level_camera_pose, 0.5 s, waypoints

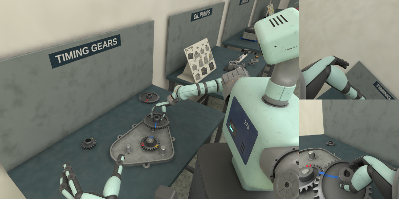R 57 719 900, -23 83 -50, -91 0 42, 34, tips 12 18 104, 19 64 105, 5 64 105. L -96 309 248, -25 -3 97, 97 -1 24, 81, tips 13 10 103, 18 -89 104, 3 -89 105. Camera 805, 1 55 83, 100 -2 0
R514680475477583450409500542034t500500500i500500500m500500500 L476577312475497597597499524081t500500500i500500500m500500500

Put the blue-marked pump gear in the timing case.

R510682472477583449408500540019t506535485i498481495m500483494 L476577312476497597597499524081
